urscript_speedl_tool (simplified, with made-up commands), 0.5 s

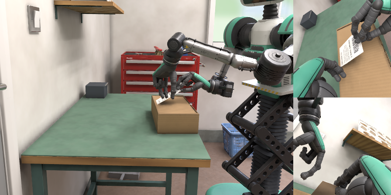R 145 229 1187, -88 45 -17, -47 -88 11, 0, tips 15 38 124, 23 48 125, 6 51 124, -10 43 56, -22 42 51. L 90 235 1073, 7 99 -16, 41 -17 -89, 47, tips 15 -16 124, 24 -78 125, 6 -78 125, -10 -40 66, -21 -39 60. Base. Camera 1152, 0 22 97, 100 -2 0

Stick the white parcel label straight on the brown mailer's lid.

right: speedl(in_tool([-0.010, -0.063, 0.002, 0.00, 0.00, 0.00]), a=5)
right: rq_move(254)
right: set_thumb([0.000, 0.000, 0.000])
right: set_index([0.000, 0.000, 0.000])
right: set_middle([0.000, 0.000, 0.000])
right: set_ring([0.000, 0.000, 0.000])
right: set_little([0.000, 0.000, 0.000])
left: speedl(in_tool([0.055, -0.140, 0.017, 0.00, 0.00, 0.00]), a=5)
left: rq_move(128)
left: set_thumb([0.000, 0.000, 0.000])
left: set_index([0.000, 0.000, 0.000])
left: set_middle([0.000, 0.000, 0.000])
left: set_ring([0.000, 0.000, 0.000])
left: set_little([0.000, 0.000, 0.000])
set_base([0.000, 0.000, 0.000])
